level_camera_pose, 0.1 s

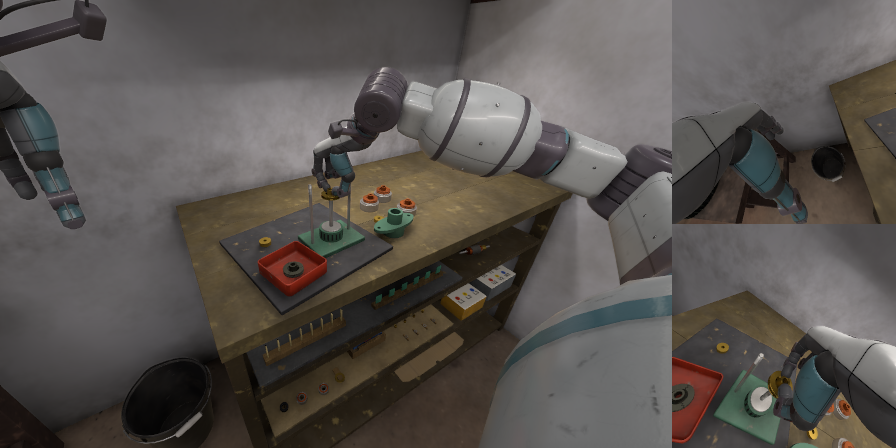R -9 303 629, -2 100 2, -59 -2 81, 4, tips 24 39 133, 29 70 135, 9 56 78. L -361 166 331, 0 100 0, 79 0 -61, 119, tips 22 14 152, 30 -130 154, 6 -130 154. Camera 449, 0 53 85, 100 0 0
R498576407498600502441498581004t500500500i500500500m500500500 L410542333500600500579500439119t500500500i500500500m500500500

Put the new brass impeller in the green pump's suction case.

R498577407499600501441498581000t505520491i502481488
